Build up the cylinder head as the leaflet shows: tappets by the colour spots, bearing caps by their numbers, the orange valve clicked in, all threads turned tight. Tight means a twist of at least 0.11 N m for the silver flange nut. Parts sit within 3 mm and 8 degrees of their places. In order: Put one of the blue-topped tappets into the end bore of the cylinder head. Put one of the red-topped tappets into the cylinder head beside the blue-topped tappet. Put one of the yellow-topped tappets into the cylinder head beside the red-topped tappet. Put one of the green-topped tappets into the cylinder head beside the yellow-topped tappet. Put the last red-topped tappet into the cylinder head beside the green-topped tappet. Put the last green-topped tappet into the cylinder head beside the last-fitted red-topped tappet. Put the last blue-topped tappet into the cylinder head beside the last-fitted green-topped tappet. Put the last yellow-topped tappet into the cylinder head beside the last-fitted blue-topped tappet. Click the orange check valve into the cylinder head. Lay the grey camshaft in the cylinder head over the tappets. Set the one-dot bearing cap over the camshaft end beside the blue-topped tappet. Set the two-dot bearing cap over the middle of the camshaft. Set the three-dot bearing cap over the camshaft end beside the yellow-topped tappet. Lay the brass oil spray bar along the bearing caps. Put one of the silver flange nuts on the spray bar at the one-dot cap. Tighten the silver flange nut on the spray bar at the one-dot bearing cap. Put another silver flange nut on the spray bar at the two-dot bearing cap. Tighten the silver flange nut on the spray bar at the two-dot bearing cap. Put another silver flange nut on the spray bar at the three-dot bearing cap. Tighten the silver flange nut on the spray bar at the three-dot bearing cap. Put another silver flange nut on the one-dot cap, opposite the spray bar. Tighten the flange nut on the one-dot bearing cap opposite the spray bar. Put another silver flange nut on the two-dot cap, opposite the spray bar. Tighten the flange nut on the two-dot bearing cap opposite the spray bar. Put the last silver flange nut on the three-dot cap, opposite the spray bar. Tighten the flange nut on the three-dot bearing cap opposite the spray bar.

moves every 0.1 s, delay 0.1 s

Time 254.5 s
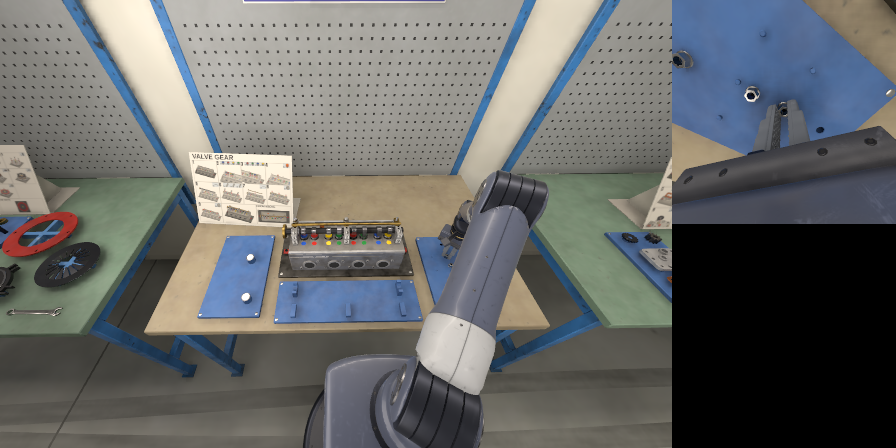C548 R606691384500600500421500561012e577573331 E500548

R499488499
R498476500500498500500
R492468502500488500500
R485465503500478500500
R479470504500472500500
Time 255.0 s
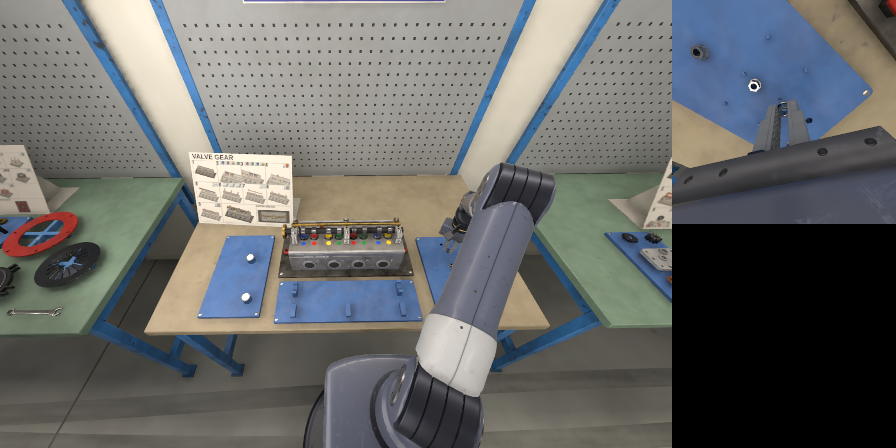C548 R603680384500600500414500551012e575567328 E500548

R477477504500469500500
R476480504500468500500
R477480504500468501500
R477480505500468501500
R477480505500468500500
